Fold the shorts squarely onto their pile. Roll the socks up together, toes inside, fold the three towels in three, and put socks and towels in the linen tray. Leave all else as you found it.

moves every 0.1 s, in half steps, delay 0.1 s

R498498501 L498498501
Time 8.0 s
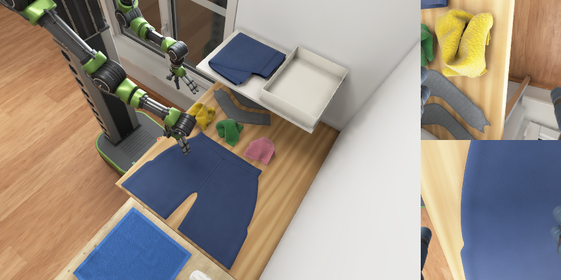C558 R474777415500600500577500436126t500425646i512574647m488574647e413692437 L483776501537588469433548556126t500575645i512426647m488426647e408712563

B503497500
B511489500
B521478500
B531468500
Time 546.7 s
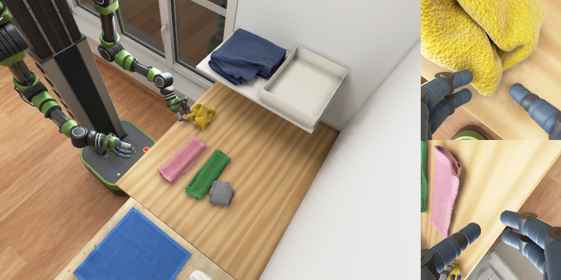C558 R421787405564577498423564501021t500480645i512519647m488519646e308742463 L485801472553585496493500400040t500529646i512472647m488472647e383746537

hold
hold
L500502500
hold
hold
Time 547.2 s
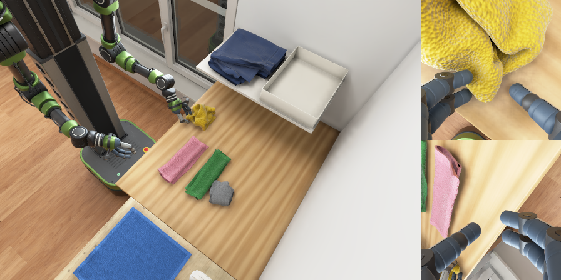C558 R421787405564577498423564501021t500480645i512519647m488519646e308742463 L486803472553585497494500400040t500529646i512472647m488472647e384746537

hold
Lt500494500i500505500m500506500
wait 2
Lt500494500i500505500m500506500
Lt500494500i500505500m500506500
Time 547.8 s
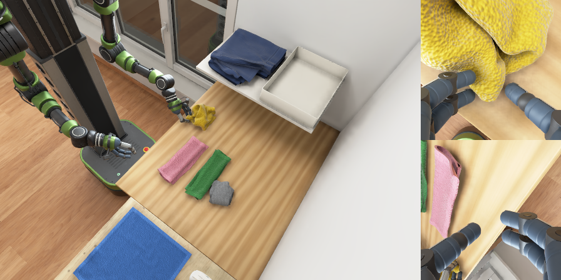C558 R421787405564577498423564501021t500480645i512519647m488519646e308742463 L486803472553585497494500400030t500523646i512476647m488477647e384746537

Lt500494500i500505500m500506500
Lt500494500i500505500m500506500
Lt500494500i500505500m500506500
Lt500494500i500505500m500506500
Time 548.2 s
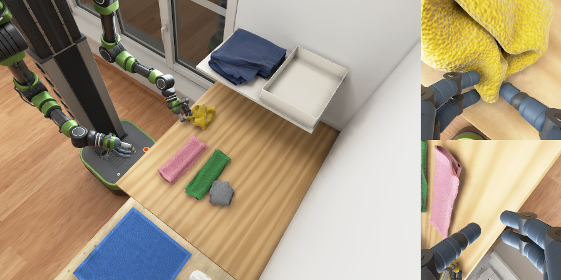C558 R421787405564577498423564501021t500480645i512519647m488519646e308742463 L486803472553585497494500400016t500515646i512482647m488484647e384746537

Lt500494500i500505500m500507500
Lt500494500i500505500m500507500
Lt500494500i500506500m500507500
Lt500494500i500506500m500507499
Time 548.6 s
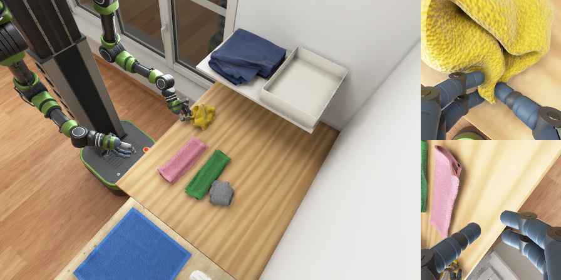C558 R421787405564577498423564501021t500480645i512519647m488519646e308742463 L486803472553585497494500400006t500510646i512486647m488488648e384746537

Lt500493499i500506499m500508498
Lt500497498i500507499m500509498
Lt500498498i500508499m500505498
L500502500
Li500508499
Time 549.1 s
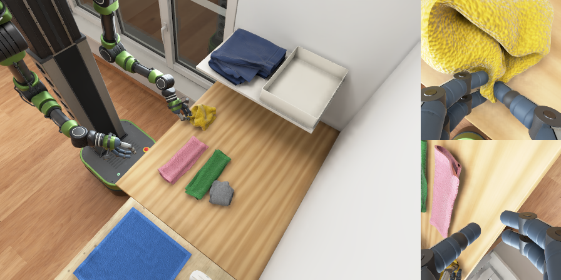C558 R421787405564577498423564501021t500480645i512519647m488519646e308742463 L486803472553585497494500400003t500510647i512490648m488490648e384746537

Li500504498m500505498
Lt500485493i500512495m500513495
Lt500474485i500520489m500522489
Lt500467479i500526485m500527485
hold
Lt500474485i500521489m500522489
Lt500479489i500517492m500517492
Lt500484493i500513495m500513495
hold
Li500513494m500513494
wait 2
R498496501504500495500t500496500i500504500m500504500 L500488500
R499490503510500490500 L500472500
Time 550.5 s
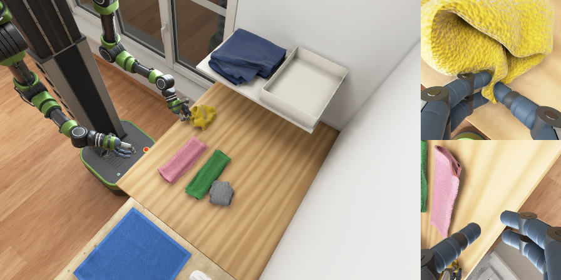C558 R421787405564577498423564501021t500480645i512519647m488519646e308742463 L486803472553585497494500400000t500509646i512492647m488492647e384746537

R498484505516500484500 L498450497
R499478507521502479500 L497432495
R500476509522502478500 L495420491
R500478509522502478500 L495416491
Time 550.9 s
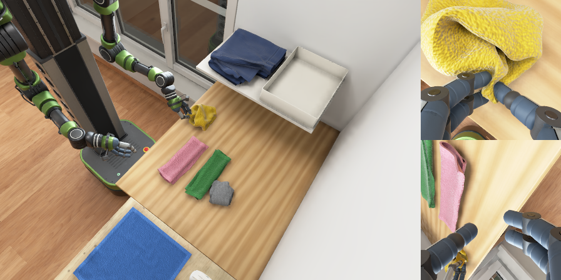C558 R421784406571571505429570508029t500477645i512522647m488523646e309742465 L486795472553585497494500400000t500509646i512492647m488492647e384746537

R503478510525500479500 L497416490500504500500
R504480511529502482500 L497418490500506500500
R507480512532502484500 L497418490500508500500
R506482515536502487500 L496418489500510500500
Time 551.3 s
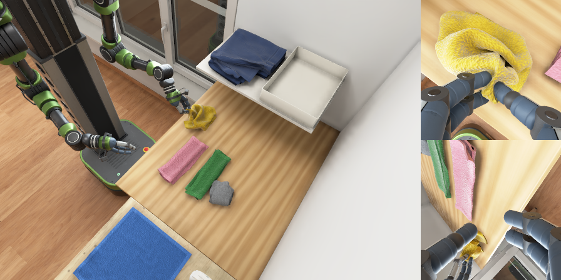C558 R422780407578561514438576520029t500477645i512522647m488523646e310742465 L485781470553585495491500400000t500509646i512492647m488492647e386747536

R508482514537502488500 L495416487500512500500
R509482516535504489500 L495416487500512500500
R509484516534504490500 L495416487498512501500
R508484518532504491500 L494416485498510501500
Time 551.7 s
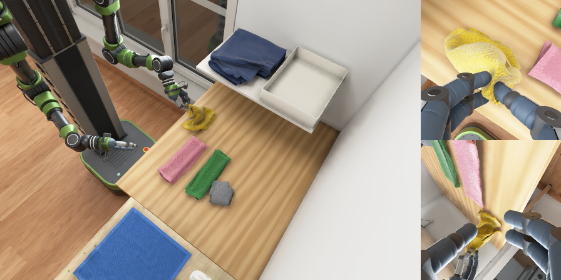C558 R423777410582552525443574537029t500477645i512522647m488523646e310743465 L484767467553585492485500401000t500509646i512492647m488492647e390748534

R509484516532502491500 L494416485500510500500
R509486516532502491500 L494416485500510500500
R511486515532502491500 L496416484497512502500
R511486515533500493500 L495416482491516505500
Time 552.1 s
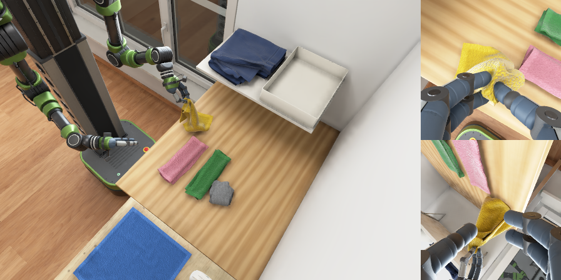C558 R425774413585542532447568551029t500477645i512522647m488523646e310743464 L484753465552585488479499402000t500509646i512492647m488492647e397749529

R511486515535498497500 L495416482489518509500
R511486512536498498500 L495416482485520511500
R511488512537498500500 L494416481484520512500
R511488512535496501500 L494418481484520512500
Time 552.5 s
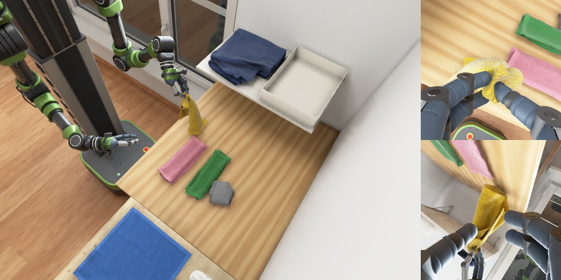C558 R427772415585533540448557563029t500477645i512522647m488523646e310743462 L483739461546586477469491405000t500509646i512492647m488492647e408749522

R510488513534496499500 L493418479484520512500
R511488512534496499500 L493418479484520512500
R511488512534496499500 L493418479485518513500
R511488512532496500500 L494420476485518513500
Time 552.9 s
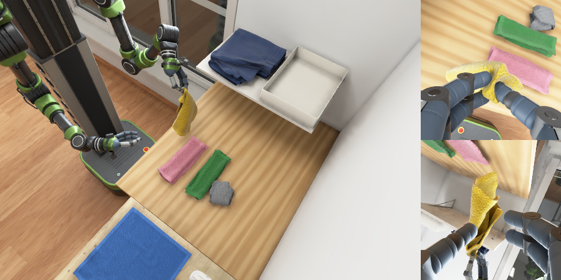C558 R429770417584524548446543572029t500477645i512522647m488523646e311744460 L482725457537586464460480411000t500509646i512492647m488493647e421747516

R511490512532496500500 L494420476484518512500t500482491i500514494m500514494
R510490510532498500500 L494422476484518512500t500479489i500516492m500516492
R508492509528498500500 L493432479487516510500t500476487i500519491m500519491
R507494508521498500500 L493446483491512508500t500474484i500521489m500521489
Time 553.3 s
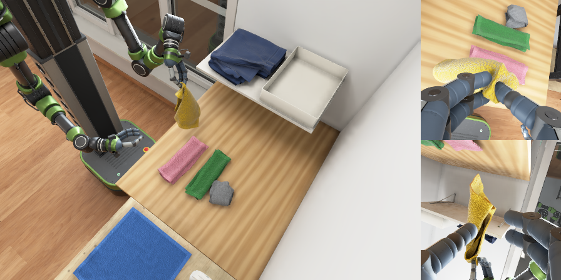C558 R431768419583515554444529578029t500477645i512522647m488523646e312745459 L481712453527584453453469417000t500509646i512493647m488493647e434743511

R503496505 L495466491t500471482i500523488m500523488
L495484496497504502500t500469480i500525486m500525486
Lt500471482i500523488m500523488
Lt500476487i500519491m500518491
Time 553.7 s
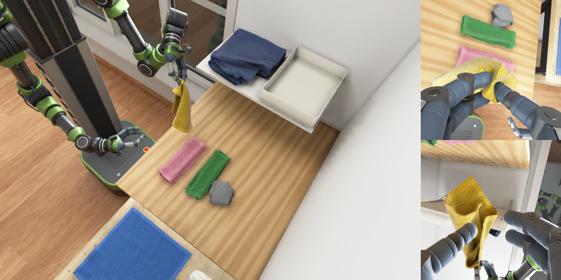C558 R432767420583511555444523579029t500477645i512522647m488523646e312745458 L480707451523583449450465421000t500509646i512493647m488494647e438742510

L498498501t500482491i500514494m500513494
R498498501 Lt500484493i500512495m500512495
hold
Lt500484492
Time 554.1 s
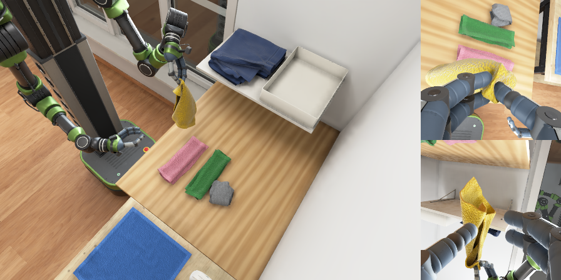C558 R432767420583511555444523579029t500477645i512522647m488523646e312745458 L480707451522583449450465421000t500509646i512493647m488493647e438742510

hold
hold
hold
hold
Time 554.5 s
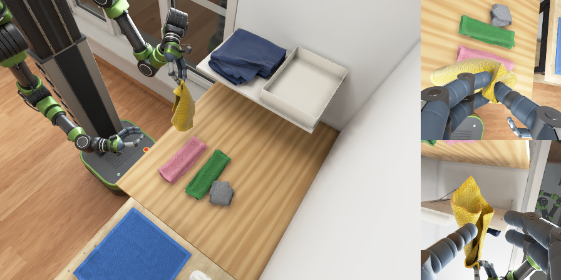C558 R432767420583512555444523579029t500477645i512522647m488523646e312745458 L480707451522583449450465421000t500509646i512493647m488493647e438742510

hold
hold
hold
hold
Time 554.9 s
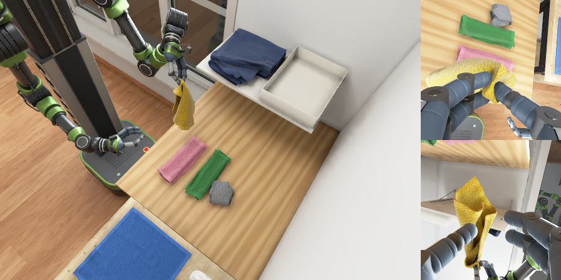C558 R432767420583512555444523579029t500477645i512522647m488523646e312745458 L480707451522583449450465421000t500509646i512493647m488493647e438742510

hold
hold
hold
hold
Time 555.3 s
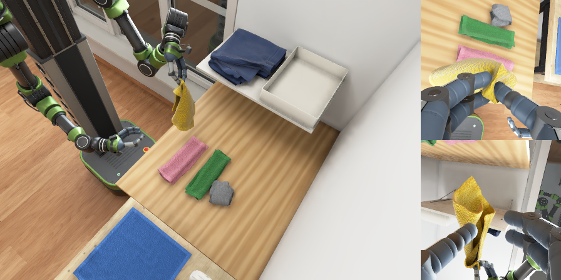C558 R432767420583512555444523579029t500477645i512522647m488523646e312745458 L480707451522583449450465421000t500509646i512493647m488493647e438742510

hold
hold
hold
hold
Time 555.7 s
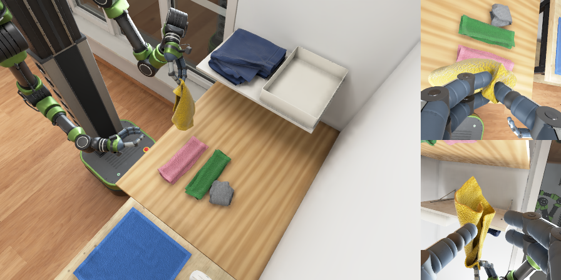C558 R432767420583512555444523579029t500477645i512522647m488523646e312745458 L480707451522583449450465421000t500509646i512493647m488493647e438742510

hold
hold
hold
hold
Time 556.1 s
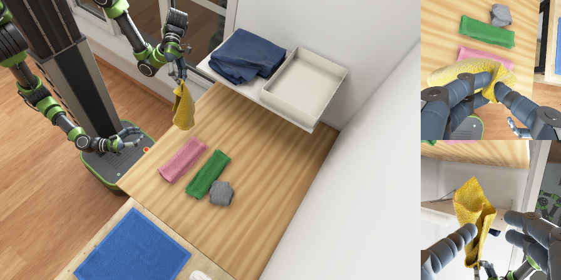C558 R432767420583512555444523579029t500477645i512522647m488523646e312745458 L480707451522583449450465421000t500509646i512493647m488493647e438742510

hold
hold
hold
hold
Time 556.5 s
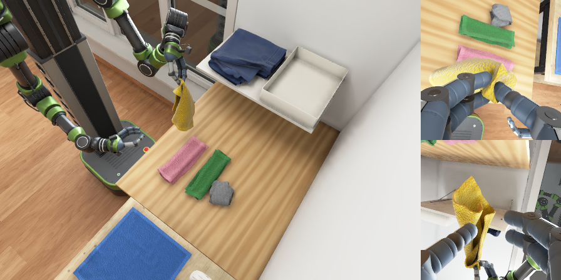C558 R432767420583512555444523579029t500477645i512522647m488523646e312745458 L480707451522583449450465421000t500509646i512493647m488493647e438742510

hold
hold
hold
hold
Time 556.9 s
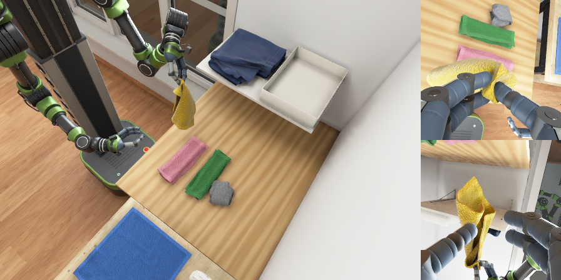C558 R432767420583512555444523579029t500477645i512522647m488523646e312745458 L480707451522583449450465421000t500509646i512493647m488493647e438742510

hold
hold
hold
hold
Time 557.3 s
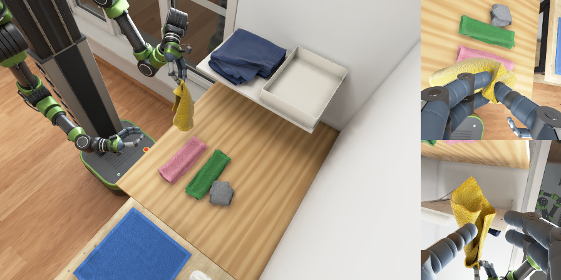C558 R432767420583512555444523579029t500477645i512522647m488523646e312745458 L480707451522583449450465421000t500509646i512493647m488493647e438742510

hold
hold
hold
hold
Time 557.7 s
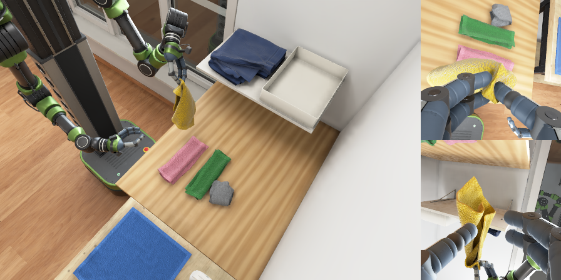C558 R432767420583512555444523579029t500477645i512522647m488523646e312745458 L480707451522583449450465421000t500509646i512493647m488493647e438742510

hold
hold
hold
hold
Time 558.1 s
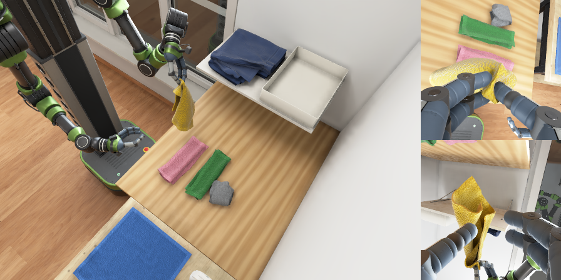C558 R432767420583512555444523579029t500477645i512522647m488523646e312745458 L480707451522583449450465421000t500509646i512493647m488493647e438742510

hold
hold
hold
hold
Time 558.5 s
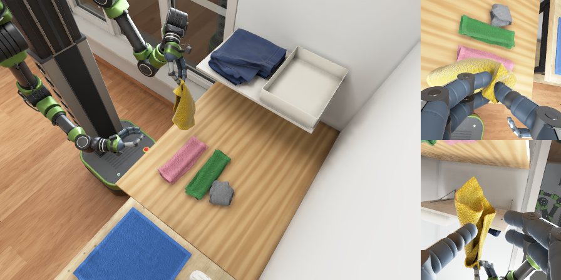C558 R432767420583512555444523579029t500477645i512522647m488523646e312745458 L480707451522583449450465421000t500509646i512493647m488493647e438742510

hold
hold
hold
hold
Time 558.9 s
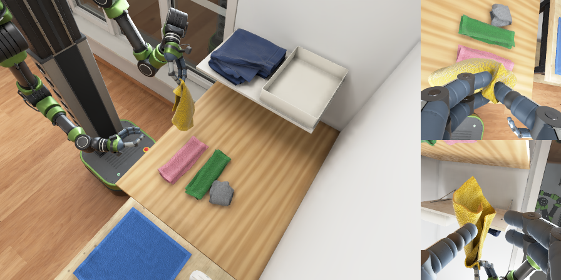C558 R432767420583512555444523579029t500477645i512522647m488523646e312745458 L480707451522583449450465421000t500509646i512493647m488493647e438742510

hold
hold
hold
hold
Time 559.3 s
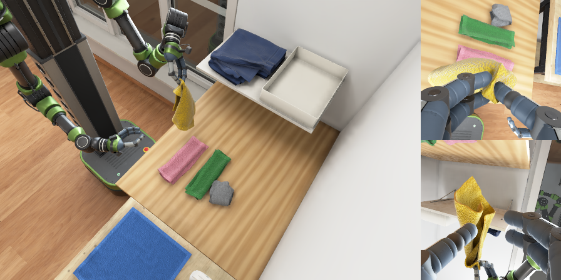C558 R432767420583512555444523579029t500477645i512522647m488523646e312745458 L480707451522583449450465421000t500509646i512493647m488493647e438742510

hold
hold
hold
hold
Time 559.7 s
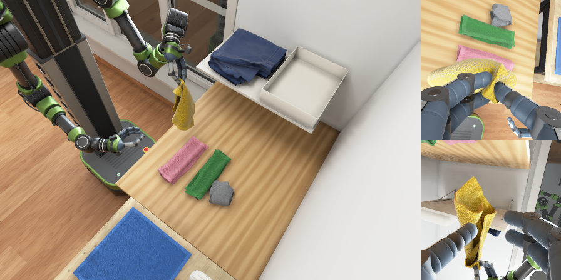C558 R432767420583512555444523579029t500477645i512522647m488523646e312745458 L480707451522583449450465421000t500509646i512493647m488493647e438742510

hold
hold
hold
hold
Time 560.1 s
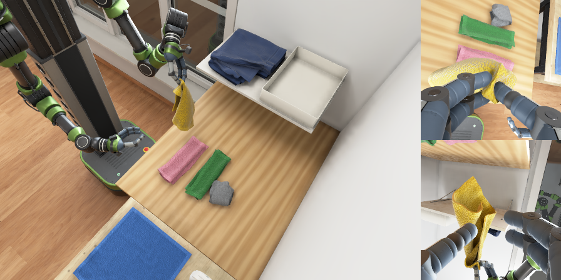C558 R432767420583512555444523579029t500477645i512522647m488523646e312745458 L480707451522583449450465421000t500509646i512493647m488493647e438742510

hold
hold
hold
hold
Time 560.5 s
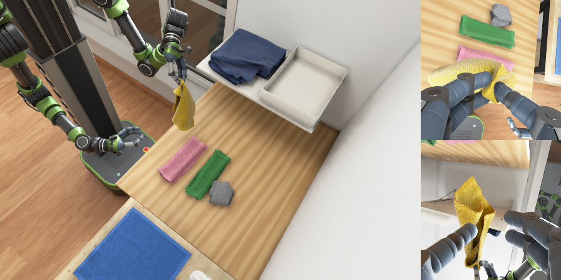C558 R432767420583512555444523579029t500477645i512522647m488523646e312745458 L480707451522583449450465421000t500509646i512493647m488493647e438742510

hold
hold
hold
hold
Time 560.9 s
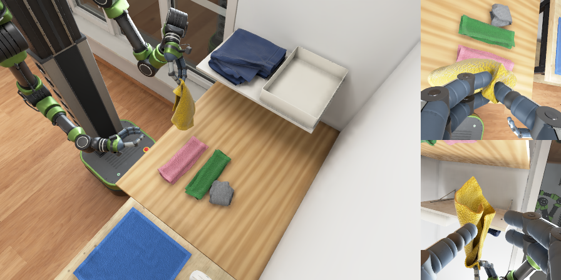C558 R432767420583512555444523579029t500477645i512522647m488523646e312745458 L480707451522583449450465421000t500509646i512493647m488493647e438742510

hold
hold
hold
hold
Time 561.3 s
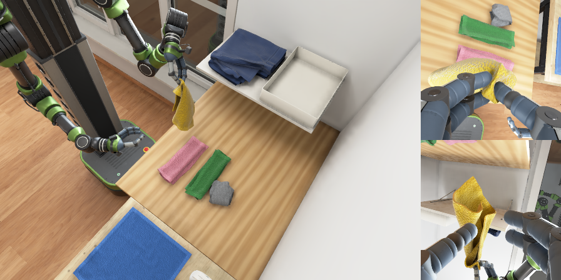C558 R432767420583512555444523579029t500477645i512522647m488523646e312745458 L480707451522583449450465421000t500509646i512493647m488493647e438742510

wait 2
R511498508t500501500i500499500m500498500
R525498516t500503499i500497499
R545498527t500501500i500499500
R561498535t500505499i500496499m500497499
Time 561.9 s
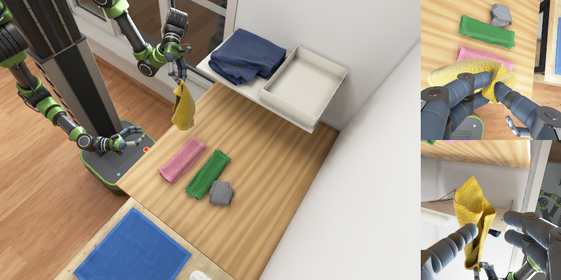C558 R436767422583511555444523579026t500478645i512521646m488521646e312745456 L480707451522583449450465421000t500509646i512493647m488493647e438742510

R572498538t500499500i500501500m500500501
R573498540
R563496536t500498501m500501501
R548498528
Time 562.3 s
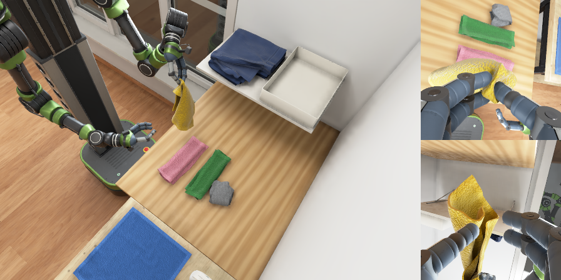C558 R448767429583511555444523579026t500478645i512521646m488521647e315747448 L480707451522583449450465421000t500509646i512493647m488493647e438742510

R529496518
hold
L497498502
hold
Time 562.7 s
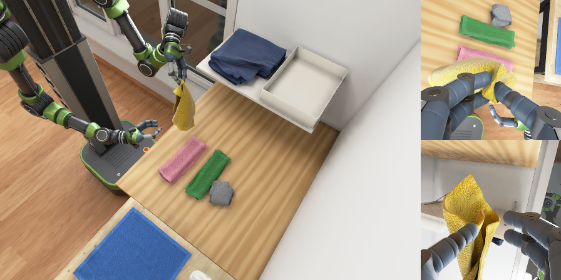C558 R451767431583511555444523579027t500478646i512522646m488521647e317747446 L480707451522583449450465421000t500509646i512493647m488493647e438742510

hold
hold
hold
hold
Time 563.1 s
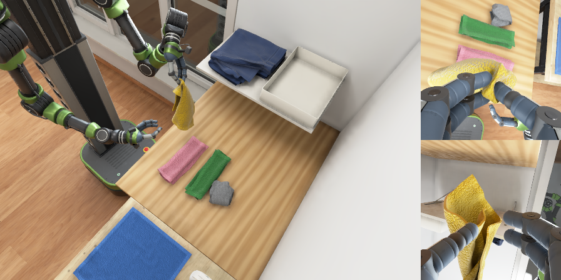C558 R451767431583511555444523579027t500478646i512522646m488521647e317747446 L480707451522583449450465421000t500509646i512493647m488493647e438742510

hold
hold
hold
hold
hold
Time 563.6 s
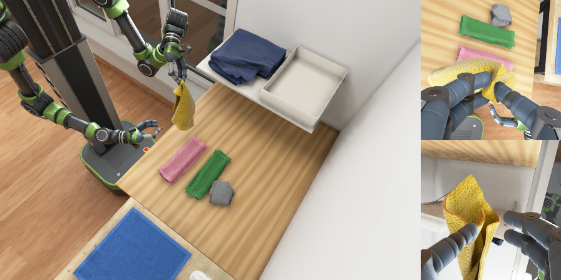C558 R451767431583511555444523579027t500478646i512522646m488521647e317747446 L480707451522583449450465421000t500509646i512493647m488493647e438742510

hold
hold
R501492502t500501499m500498499
R507484505501498497500t500505499i500497500m500496499
R517474509503494496500t500501500i500498500m500499500
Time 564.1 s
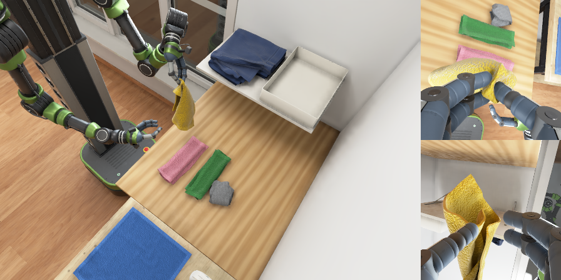C558 R452766431583511555444523579025t500479645i512521646m488520646e317748446 L480707451522583449450465421000t500509646i512493647m488493647e438742510

R525466511502492495500t500503499i500498499m500497499
R528462514502492495500t500498500i500500501m500501500
R529460516501492493500
R530458517501490493500t500498501i500500501
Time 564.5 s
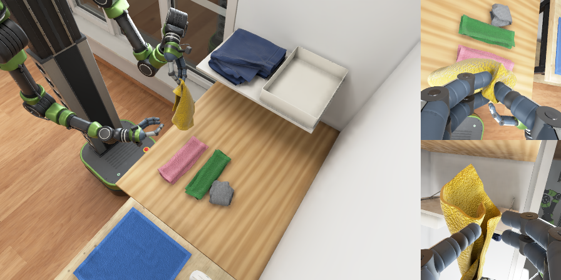C558 R456761433581508559441524577022t500480645i512520646m488519646e321748444 L480707451522583449450465421000t500509646i512493647m488493647e438742510

R530460517501488493500
R532462521501488493500
R533468523500488491500
R536474528501490493500
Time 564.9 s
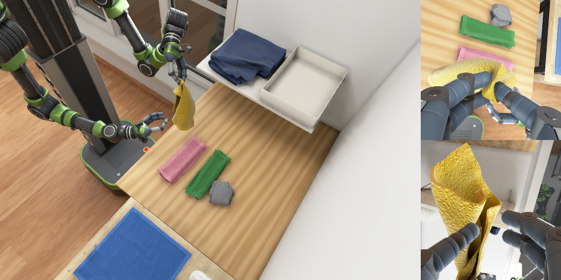C558 R461754436577505564437526573024t500479645i512520647m488519646e327749442 L480707451522583449450465421000t500509646i512493647m488493647e438742510

R535482531
R536486535
R534490536
R529492532
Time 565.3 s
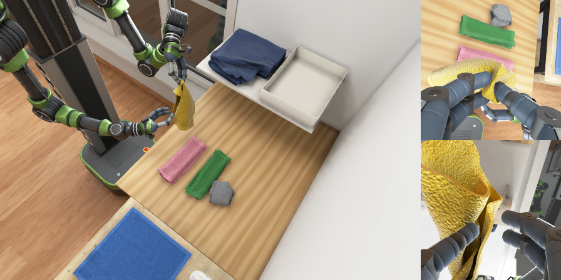C558 R468751441575503566435528571024t500479646i512520647m488519646e332749440 L480707451522583449450465421000t500509646i512493647m488493647e438742510

R521496525
R513496515
R505498509
hold
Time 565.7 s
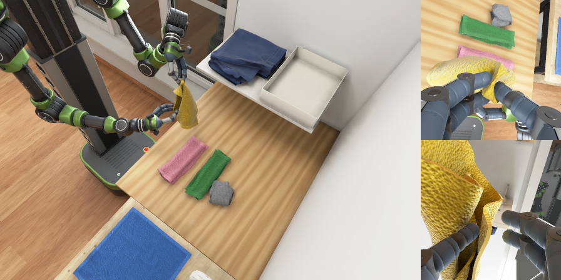C558 R471751445575503566435528571024t500479646i512520647m488519646e334749439 L480707451522583449450465421000t500509646i512493647m488493647e438742510

hold
hold
hold
hold
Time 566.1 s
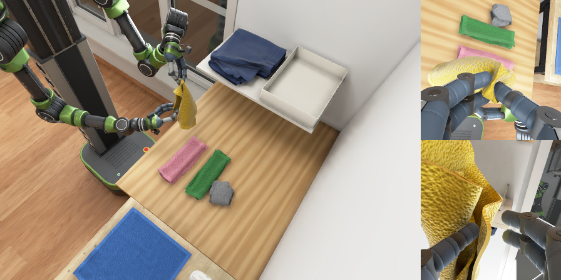C558 R471751446575503566435528571024t500479646i512520647m488519646e334749439 L480707451522583449450465421000t500509646i512493647m488493647e438742510

hold
hold
hold
hold
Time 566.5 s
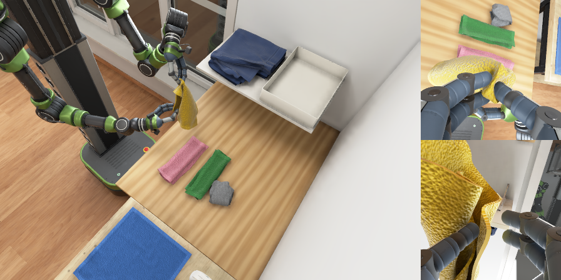C558 R471751446575503566435528571024t500479646i512520647m488519646e334749439 L480707451522583449450465421000t500509646i512493647m488493647e438742510

hold
hold
hold
hold
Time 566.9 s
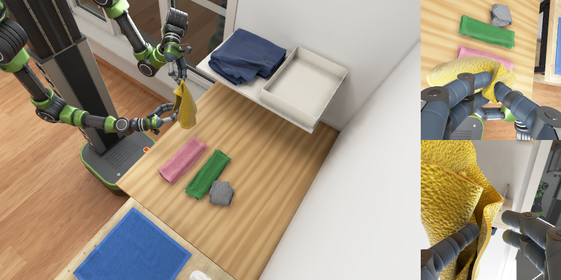C558 R471751446575503566435528571024t500479646i512520647m488519646e334749439 L480707451522583449450465421000t500509646i512493647m488493647e438742510

hold
hold
hold
Rt500502500i500497499m500499500
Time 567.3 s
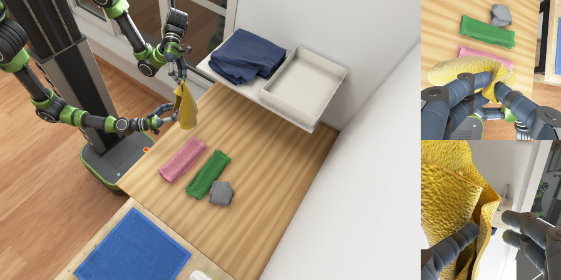C558 R471751446575503566435528571024t500479646i512520647m488519646e334749439 L480707451522583449450465421000t500509646i512493647m488493647e438742510

Rt500505500i500494499m500496500
Rt500505500i500494500
Rt500505500i500495500m500496500
Rt500505500i500495500m500496500
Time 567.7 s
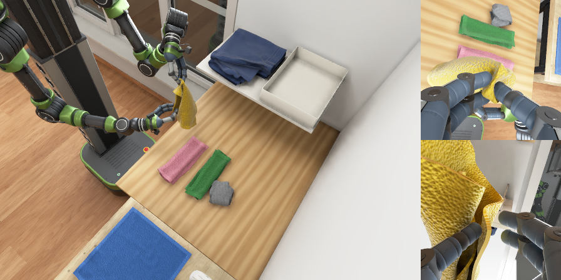C558 R471751446575503566435528571016t500483646i512515647m488516646e334749439 L480707451522583449450465421000t500509646i512493647m488493647e438742510

Rt500505500i500495500m500496500
Rt500505500i500495500m500496500
Rt500505500i500495500m500496500
Rt500505500i500495500m500496500
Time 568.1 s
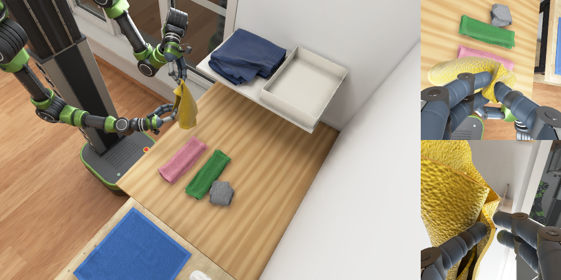C558 R471751446575503566435528571005t500489646i512510647m488512646e334749439 L480707451522583449450465421000t500509646i512493647m488493647e438742510

Rt500505500i500495500m500496500
Rt500506500i500494500m500496500
Rt500507499i500493499m500495500
Rt500502499i500492499m500494500
